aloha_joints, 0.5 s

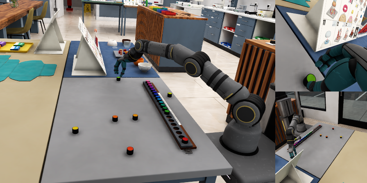R joints 49 55 -20 41 24 43 6, 453 -545 841, 22 1 -98, 37 -92 8, 30, tips 13 18 105, 20 61 105, 6 61 105. Torso joints 363. Base. Camera 700 678 1280, -26 -88 -40, -97 25 7
[0.855, 0.968, -0.342, 0.716, 0.419, 0.750, 0.106, 0.37, 0.013, 0.018, 0.105, 0.020, 0.061, 0.105, 0.006, 0.061, 0.105, 0.363, 0.000, 0.000, 0.000]

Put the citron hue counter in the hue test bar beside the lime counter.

[0.852, 0.971, -0.337, 0.740, 0.422, 0.724, 0.099, 0.37, 0.013, 0.018, 0.104, 0.020, 0.061, 0.106, 0.006, 0.060, 0.105, 0.363, 0.000, 0.000, 0.000]
